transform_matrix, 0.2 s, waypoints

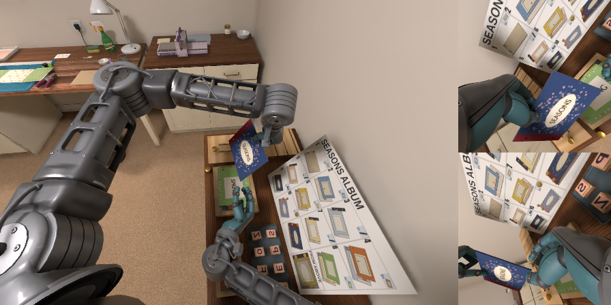R 401 200 125, 62 75 24, 67 -33 -66, 21, tips 15 29 124, 24 65 125, 6 65 125, -10 40 66. L 533 274 220, -13 65 -75, -70 48 54, 0, tips 14 -42 124, 22 -54 126, 5 -54 125, -10 -43 56. Base. Head 48 55. Camera 209 53 683, 39 43 -82, 74 -67 0
right matrix: 0.414 0.670 0.616 0.401 -0.572 -0.335 0.749 0.200 0.708 -0.662 0.245 0.125; gripper: 0.021; thumb: 0.015 0.029 0.124; index: 0.024 0.065 0.125; middle: 0.006 0.065 0.125; ring: -0.010 0.040 0.066
left matrix: -0.706 -0.695 -0.133 0.533 -0.592 0.477 0.650 0.274 -0.389 0.538 -0.748 0.220; gripper: 0.000; thumb: 0.014 -0.042 0.124; index: 0.022 -0.054 0.126; middle: 0.005 -0.054 0.125; ring: -0.010 -0.043 0.056
base: 0.000 0.000 0.000
head: 0.832 0.953

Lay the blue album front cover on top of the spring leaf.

right matrix: 0.256 0.699 0.668 0.420 -0.657 -0.381 0.651 0.221 0.709 -0.606 0.361 0.122; gripper: 0.020
left matrix: -0.706 -0.695 -0.134 0.533 -0.592 0.476 0.650 0.274 -0.388 0.538 -0.748 0.221; thumb: 0.019 -0.077 0.104; index: 0.019 -0.032 0.115; middle: 0.005 -0.037 0.115; ring: -0.010 -0.042 0.056
base: 0.000 0.000 -0.001
